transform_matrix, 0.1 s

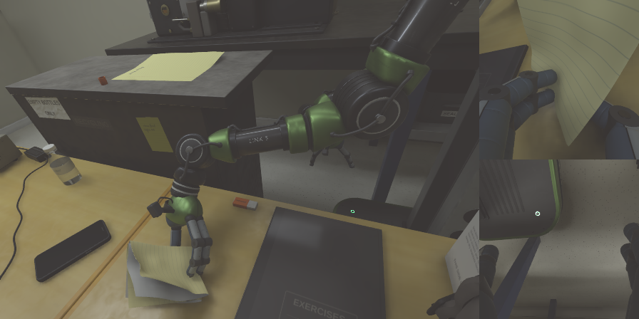R 275 -69 587, -11 -8 -99, 99 -5 -10, 126, tips 0 -75 146, 12 74 147, -12 74 147. L 483 568 785, -48 73 -49, 82 18 -54, 4, tips 0 11 144, 12 -11 146, -12 -10 146. Camera 252 729 1219, 38 -70 -60, -91 -38 -13
right matrix: 0.043 0.993 -0.106 0.275 0.996 -0.052 -0.076 -0.069 -0.081 -0.102 -0.991 0.587; gripper: 0.126; thumb: 0.000 -0.075 0.146; index: 0.012 0.074 0.147; middle: -0.012 0.074 0.147
left matrix: 0.305 0.823 -0.479 0.483 0.662 0.178 0.728 0.568 0.684 -0.540 -0.491 0.785; gripper: 0.004; thumb: 0.000 0.011 0.144; index: 0.012 -0.011 0.146; middle: -0.012 -0.010 0.146

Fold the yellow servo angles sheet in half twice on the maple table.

right matrix: 0.043 0.993 -0.106 0.275 0.996 -0.052 -0.077 -0.069 -0.082 -0.102 -0.991 0.587
left matrix: 0.351 0.795 -0.495 0.485 0.764 0.064 0.643 0.567 0.542 -0.604 -0.585 0.785; gripper: 0.003; thumb: 0.000 0.010 0.144; index: 0.012 -0.010 0.145; middle: -0.012 -0.009 0.146
